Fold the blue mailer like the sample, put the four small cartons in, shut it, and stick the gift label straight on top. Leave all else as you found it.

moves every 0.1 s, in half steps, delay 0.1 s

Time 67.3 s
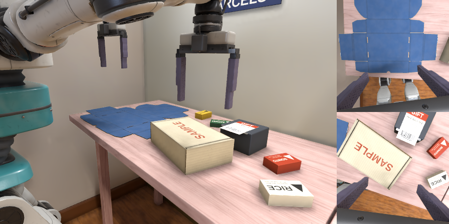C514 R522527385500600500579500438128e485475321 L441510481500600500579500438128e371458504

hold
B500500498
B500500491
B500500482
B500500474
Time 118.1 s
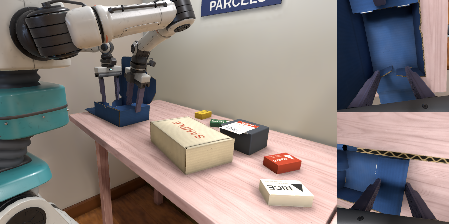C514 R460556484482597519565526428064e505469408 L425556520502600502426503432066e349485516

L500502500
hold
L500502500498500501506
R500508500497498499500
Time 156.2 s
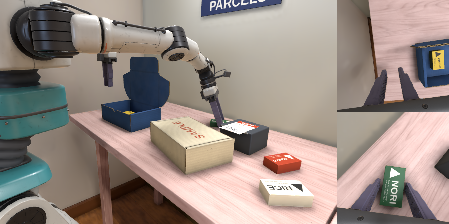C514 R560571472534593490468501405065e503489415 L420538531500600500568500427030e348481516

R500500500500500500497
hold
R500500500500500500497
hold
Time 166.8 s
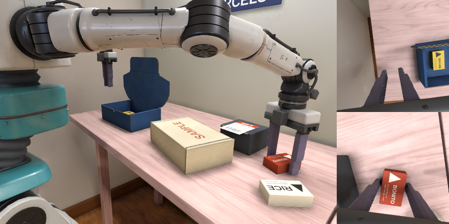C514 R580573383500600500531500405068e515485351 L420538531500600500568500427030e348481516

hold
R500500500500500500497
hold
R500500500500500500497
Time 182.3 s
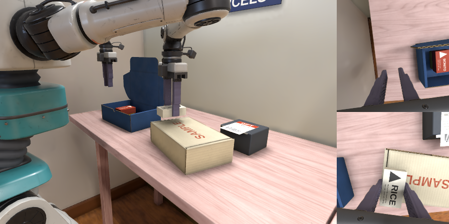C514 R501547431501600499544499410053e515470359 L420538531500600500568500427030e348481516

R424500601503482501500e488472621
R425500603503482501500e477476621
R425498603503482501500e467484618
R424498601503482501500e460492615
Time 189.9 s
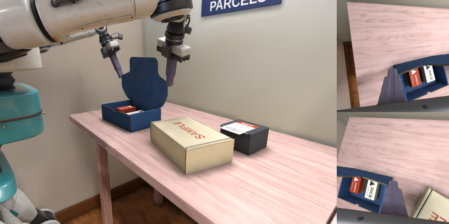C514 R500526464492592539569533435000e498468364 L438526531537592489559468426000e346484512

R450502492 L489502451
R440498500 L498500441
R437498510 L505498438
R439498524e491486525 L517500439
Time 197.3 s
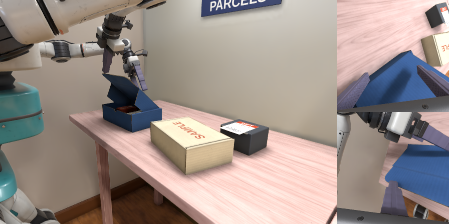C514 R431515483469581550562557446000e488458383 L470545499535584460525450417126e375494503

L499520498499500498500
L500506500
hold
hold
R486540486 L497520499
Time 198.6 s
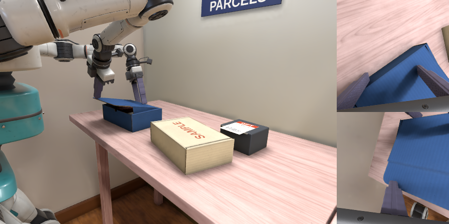C514 R422543474469581550562557446000e489465386 L468557499520595476531471409126e381493500

R499552498e497522514
R501546502 L496508501
R501548502 L496508501503498501500
R500552500 L496508500
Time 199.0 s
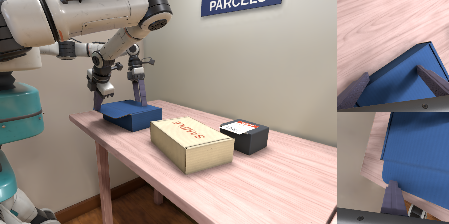C514 R422555474469581550562557446000e489470389 L468558499514597481532478408126e384492498

R497556497
R498558494 L496508500
R501554497e496530512 L496508500501500502500
R505540502496502500500 L494504496493500494500
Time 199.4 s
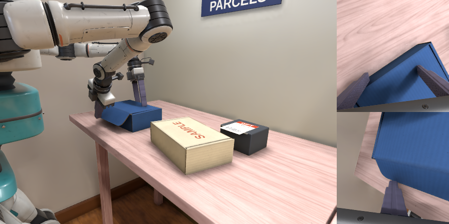C514 R422565474469580551562558447000e489478391 L468557499515597482533478408126e383492499

R511508511 L495496493484500487500
R517484515 L498488490475498480500
R521464520 L502484488468498474500
R520448518 L501484487469498476500
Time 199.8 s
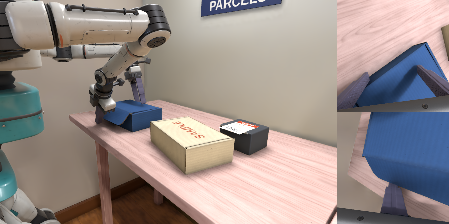C514 R422569474469581549562557445000e488479392 L467556499525593472529466411126e377495502

R514440514 L504486488474498482500
R513438512e499458487 L504490488480498487500
R513440512 L503492490486500491500
R517454517 L501496491489500494500
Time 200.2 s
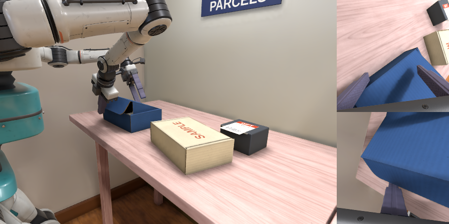C514 R425559477469581549562557445000e488471390 L468553498538583458523448418126e370501505

R524470523
R532490531
R535500533
R524502523 L498502494499500503500
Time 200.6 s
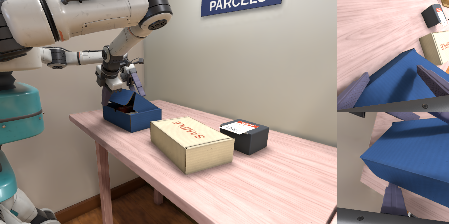C514 R430551481469581549562556445000e489470389 L468552497542579455521443420126e369502505

hold
hold
L499502496496498501500
R503500501
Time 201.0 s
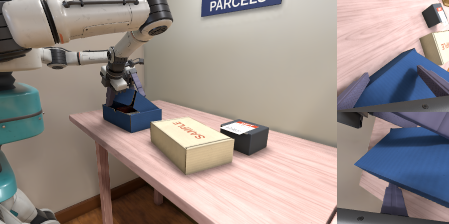C514 R432552483469581549562556445000e489472389 L468552497541579455521444420126e369502505

R499508498502504499500 L501502491500502504500
R498520494500506500500 L501506487506506509500
R499518496500504500500e496496506 L498508490511504513500
R501518497 L496510495515502516500
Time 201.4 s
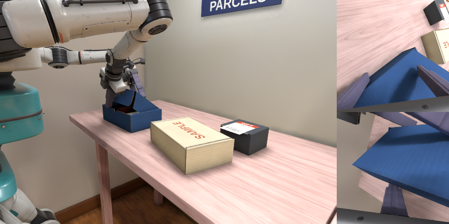C514 R432554483470581551560557444000e489472389 L469553496537582457521447418126e371501504

L493514498516502519500
R502516499 L492522501517502521500
L492526501519502520500
L491530504521500520500
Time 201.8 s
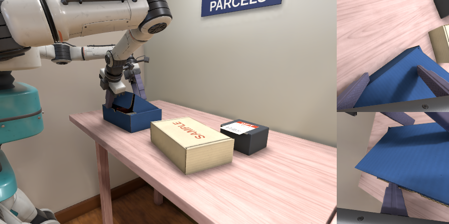C514 R432554483471580552560558445000e489471389 L469553496528590466525459413126e376497502

R502512499 L491532504523500519500e526480490
R502510499 L491532504521500520500e529482486
L492520501512500515500
hold
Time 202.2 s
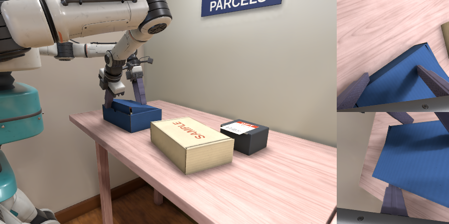C514 R431554482470581551560558445000e489471389 L468556497518596477528472408126e381493500

L494516500505498507500
hold
R508508503
R504494500 L494518502507498506500
R500476494 L495520504508498510500
R499464475 L495520504511498513500
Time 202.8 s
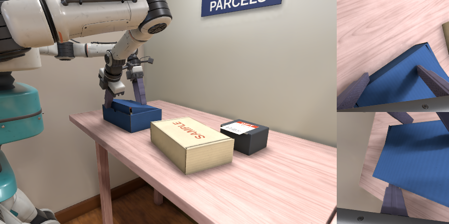C514 R431554482470581550560557444000e489471389 L468556497518596478528473408126e382492499

R506462457 L497520503513498512500
R515470447e519472450 L497516503513498510500
R532476446e523478439 L500510504
R545486450e525492434 L505496507494498496500
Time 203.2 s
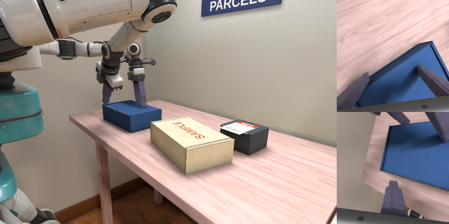C514 R432546474471581551560557444000e491465381 L468558497512598484530481406126e386491497

R545492456 L511482511483498485500
R526496474 L510480509488498485500
R508498493 L503490503495500493500
R500500500
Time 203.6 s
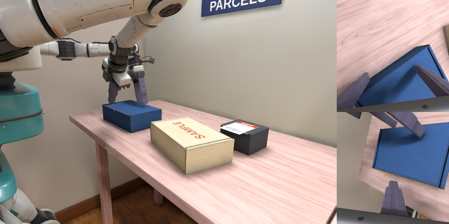C514 R441544465471581551560557444000e496464369 L469555499519595476529471409126e383492499

hold
R505500496501502502524 L499494503503498501460
R540500476507508506500 L492462507504492505460
R576500453513512512500 L482432514506484509460
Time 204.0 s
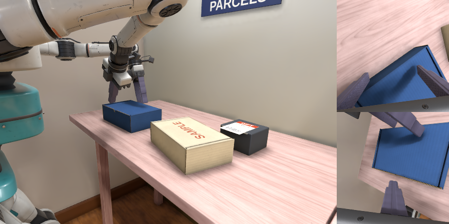C514 R441544464471581551560557444000e496465368 L469554499519595476529471409126e383492499

R590500440517514515500e522544366 L469438519509478512460
R590500440517516515500e507546370 L455464527512474515460
R590500445516516513500e495550373 L444486533514472518460
R589500443516516513500e482554380 L440496533514472520460
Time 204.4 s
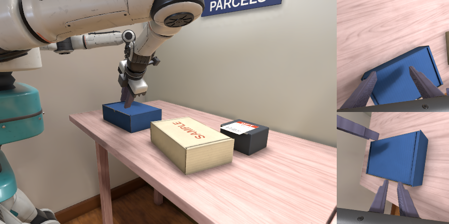C514 R459543453469571563547569445024e501474341 L463543503514598485545480413086e379485502

R591498442517516515500e473550388 L437500531516470519460
R593498442517514515500 L438500529516472517460
R593500442516514513500 L462500519509484512460
R593500442516516513500 L490502506502496506460
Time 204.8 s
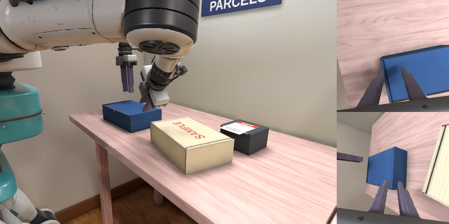C514 R479543440470559575532580450024e495485316 L449542510502600499565498424046e373481505

R593498442516516513500 L500502500501500502460
R588498446516514513500 L499500498500500500471
R564498462512510508500
R540498476509506505500
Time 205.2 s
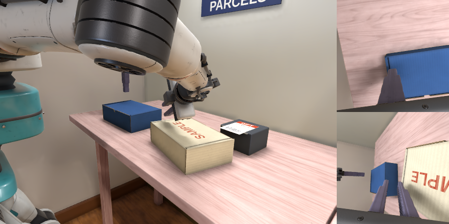C514 R500543427474546585518589457024e488489304 L447542511500600500567500425000e373481505

R528498483506506504500
R528500483504506505500
R528500484504504505500
R528500484506504504500
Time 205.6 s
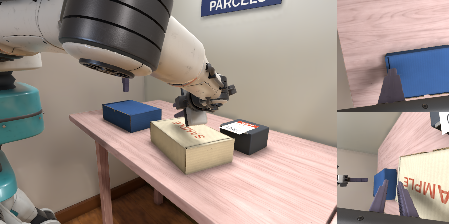C514 R508542422476541588512591461024e487489302 L447542511500600500567500425000e373481505

R526500483506504504500
R526500483503504503500
R524502484503504503500
R525498486506504504500
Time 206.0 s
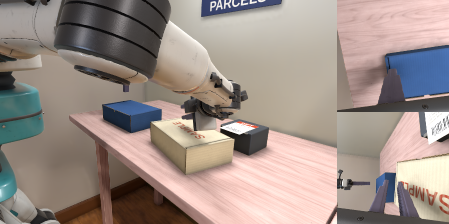C514 R514542418478537590509593464024e486491301 L447542511500600500567500425000e373481505

R524502484504504505500
R526500483503506503500
R526498485505506502500
R531500481506504504500
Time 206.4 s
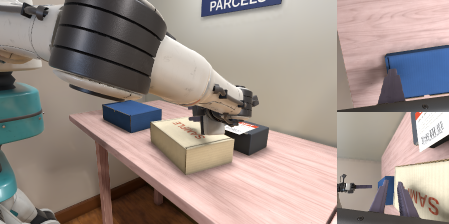C514 R519542415480533592505594467024e485495300 L447542511500600500567500425000e373481505

R555498465510508509500
R581496449516514513500
R593500437517516515500e491568516
R595496441516516513500e497574531
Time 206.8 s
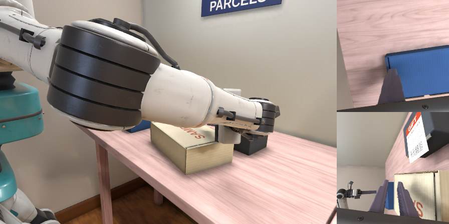C514 R531542407484525596496597474024e483503301 L447542511500600500567500425000e373481505

R584504447515514511500e503572544
R571510457513512510500e506564553
R544526476507508508500e507550549
R517542493e504536542
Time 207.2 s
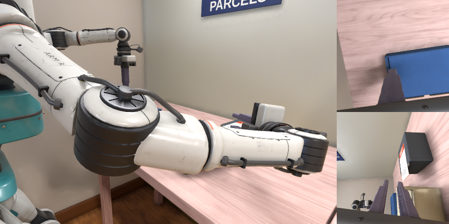C514 R550543394493513599485598486024e483518310 L447542511500600500567500425000e373481505

R504548500e501532536
R501546502e501526534
R501528502e502514521
R501508502
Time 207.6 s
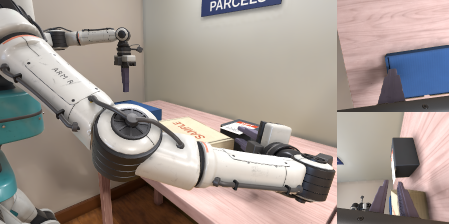C514 R552553393494511599484598488024e484525318 L447542511500600500567500425000e373481505

hold
hold
hold
hold
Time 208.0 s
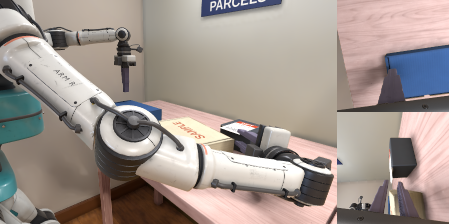C514 R552554393494512599484598488024e484526319 L447542511500600500567500425000e373481505

R502500516
R502500532500498500500
R501500536
R500500532
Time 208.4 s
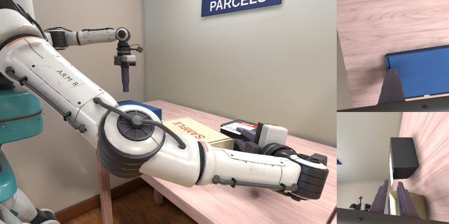C514 R552554398493512599484598487024e485526321 L447542511500600500567500425000e373481505

R499500530
R498500529
R498500518
hold
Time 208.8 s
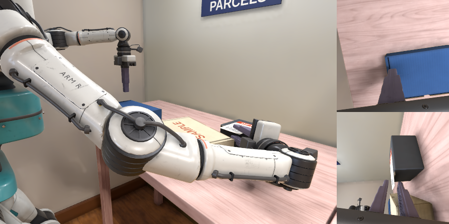C514 R552554404493512599484598487024e485527324 L447542511500600500567500425000e373481505

hold
hold
hold
R500500500500500500476
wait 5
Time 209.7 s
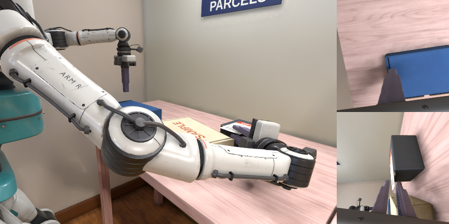C514 R552554404493512599484598487007e485527324 L447542511500600500567500425000e373481505

hold
hold
hold
hold
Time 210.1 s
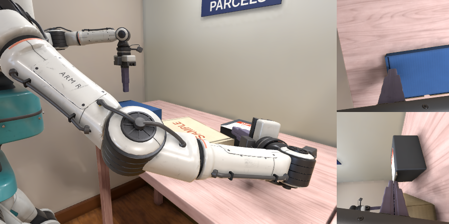C514 R552553405493510599484598489000e485527324 L447542511500600500567500425000e373481505

R500494496503500497500
R499480492505500491500
R500462489
R501456491
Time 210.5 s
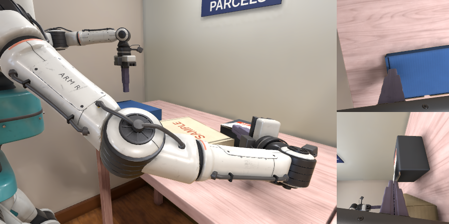C514 R552550404493508599488599491000e485528323 L447542511500600500567500425000e373481505

R501470497
hold
hold
hold
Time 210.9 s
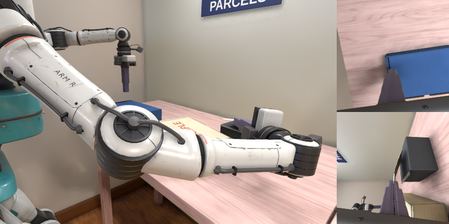C514 R552545403493509599488599491000e484526320 L447542511500600500567500425000e373481505

R499464496
R497430497
R483426505
R467444520
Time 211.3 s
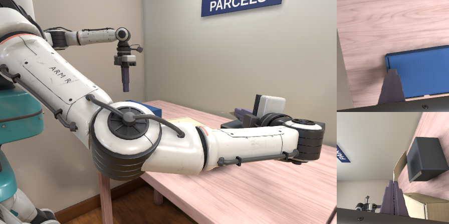C514 R551535403494509599488599491000e484524316 L447542511500600500567500425000e373481505

R448462536502498499500
R429476548
R421482555500498500500
R421484555
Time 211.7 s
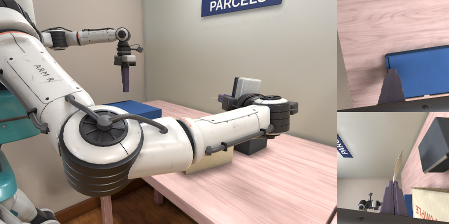C514 R538528411493509599489599491000e479523308 L447542511500600500567500425000e373481505

R421484555502496499500
R420486558
R420486558
R419490556501498502500
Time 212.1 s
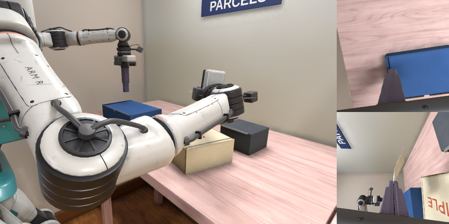C514 R521524424491508599489599491000e475524304 L447542511500600500567500425000e373481505

R421494555
R421498555500496500500e508494503
R421502555
R423506554
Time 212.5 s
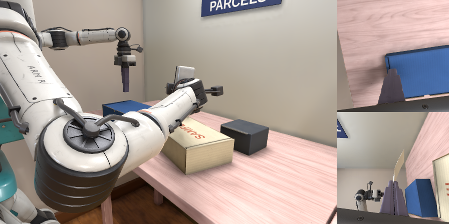C514 R503523437490508599489599491000e474524303 L447542511500600500567500425000e373481505

R421510555500498500500
R421514555
R423518556500498500500
R426522553
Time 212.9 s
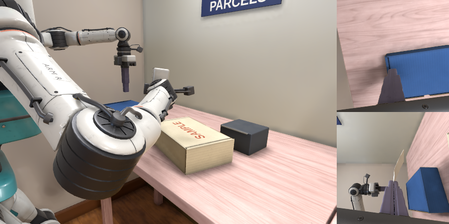C514 R485526449489508599489599491000e478523307 L447542511500600500567500425000e373481505

R443518540e540472536
R457510528500496500500e513506527
R468508521e481552523
R473512519
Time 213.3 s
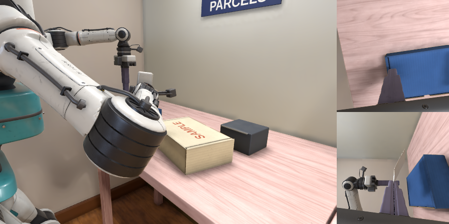C514 R473528457487507599489599491000e485521315 L447542511500600500567500425000e373481505

R474512521497500499500
R457516532
R437522547
R427524555500498500500
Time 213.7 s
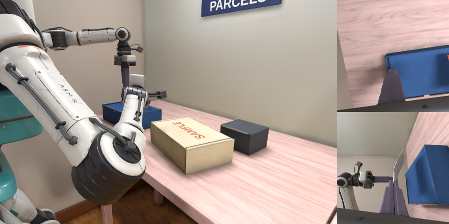C514 R465532463486508599489599490000e477537321 L447542511500600500567500425000e373481505

R424524554
R446516537
R476506516
hold
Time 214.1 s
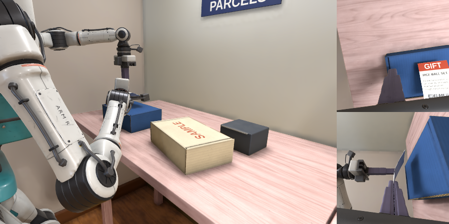C514 R451536473486508599489599490000e462552334 L447542511500600500567500425000e373481505

hold
R502522499 L517502483
R503542501 L535504463e532492483
R504548500500502500500 L542506453
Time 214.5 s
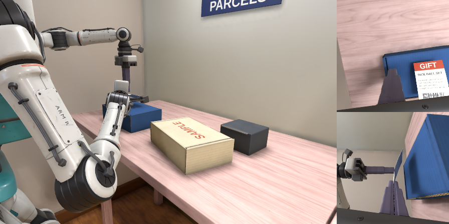C514 R451539473486508599489599490000e462552334 L450542508500600500567500426000e374481504

R502540499 L539506457
R500530500 L536510460
R500520500 L534512461
R500514500 L535514463
